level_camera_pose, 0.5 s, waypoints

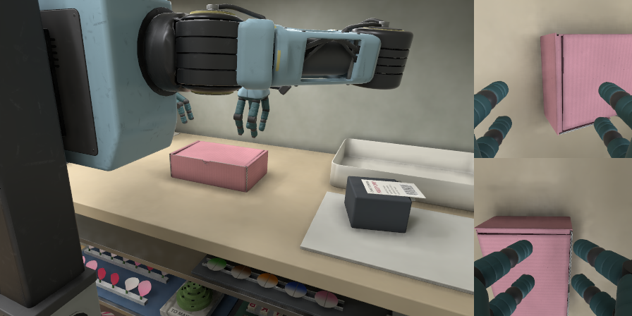R 40 198 811, -3 100 9, -42 7 -90, 35, tips 18 -25 131, 19 26 131, -19 26 131, -19 -26 131. L -191 224 989, 38 92 -6, 83 -37 -43, 79, tips 19 48 131, 19 -47 131, -19 -48 131, -19 48 131. Base. Camera 1223, 0 33 95, 100 -1 0
R510549453497600509458507410035t500500500i500500500m500500500r500500500 L452556497538592494583463457079t500500500i500500500m500500500r500500500 B500500500

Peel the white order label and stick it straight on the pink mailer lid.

R510550453497600509458507410035 Lm500501500 B513490499
